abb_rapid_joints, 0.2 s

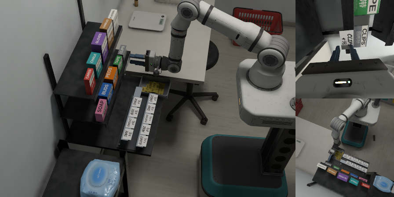R joints 20 68 109 -14 -87 91, 695 -170 140, 99 -10 0, 0 0 100, 31. Torso joints 585. Camera 487 1201 1446, 6 -65 -76, -100 -9 0
MoveAbsJ [19.6,68.1,109.5,-13.6,-87.4,90.6], vmax, fine, tool0;
g_MoveTo 31.2;
Set_torso [585.0];

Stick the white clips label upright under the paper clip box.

MoveAbsJ [18.1,68.9,108.6,-12.1,-87.5,90.5], vmax, fine, tool0;
g_MoveTo 32.0;
